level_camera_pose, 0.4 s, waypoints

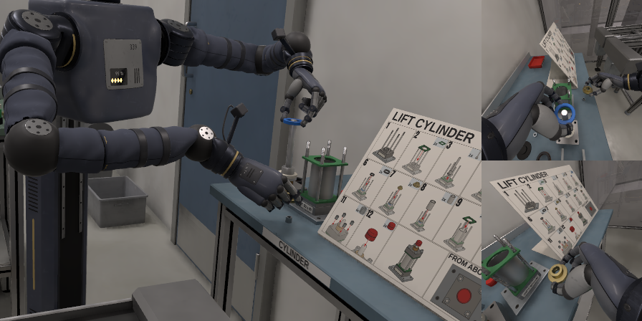R 132 363 1079, 58 61 53, 67 0 -74, 24, tips 15 20 125, 16 72 125, 6 45 63, -10 43 56, -22 41 51. L 150 232 1274, -34 87 -37, -73 0 68, 28, tips 16 -17 124, 15 -74 125, 6 -45 65, -10 -42 58, -22 -41 53. Base. Camera 427, 2 26 97, 100 -9 0
R533591520558561553567500426024t500500500i500500500m500500500r500500500l500500500 L538558569466587463427500568028t500500500i500500500m500500500r500500500l500500500 B500500500

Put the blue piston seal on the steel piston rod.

R533590520558562553568500426008t502513498i501487497l501500501 L538574569466587464427500568013t501491499i501507500l501500501
